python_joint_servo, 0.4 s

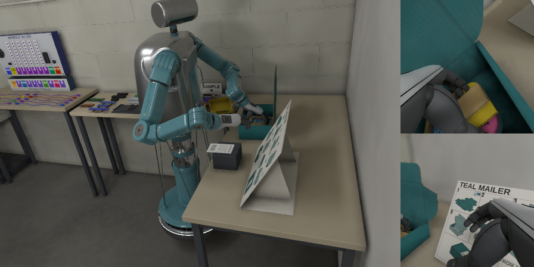R joints -17 35 43 118 91 -72 -1, 360 -372 202, 15 66 -74, 98 0 20, 64, tips 15 7 124, 21 86 125, 4 86 125. L joints 58 2 -89 88 15 -90 92, 437 -62 41, 0 0 -100, -100 -8 0, 81, tips 15 1 125, 21 -94 126, 4 -95 125. Torso joints 345. Base. Camera 462 -1526 811, -19 86 -47, 98 16 -12
right.servo_j([-0.300, 0.604, 0.743, 2.063, 1.595, -1.258, -0.010])
right.gripper.move(0.064)
right.move_thumb(0.015, 0.007, 0.124)
right.move_index(0.021, 0.086, 0.125)
right.move_middle(0.004, 0.086, 0.125)
left.servo_j([1.006, 0.029, -1.550, 1.543, 0.267, -1.570, 1.602])
left.gripper.move(0.081)
left.move_thumb(0.015, 0.001, 0.125)
left.move_index(0.021, -0.094, 0.126)
left.move_middle(0.004, -0.095, 0.125)
torso.move(0.345)
base.move(0.000, 0.000, 0.000)

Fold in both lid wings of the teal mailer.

right.move_index(0.021, 0.087, 0.125)
left.servo_j([1.058, 0.039, -1.481, 1.659, 0.320, -1.694, 1.567])
left.move_index(0.021, -0.094, 0.125)
left.move_middle(0.004, -0.094, 0.125)
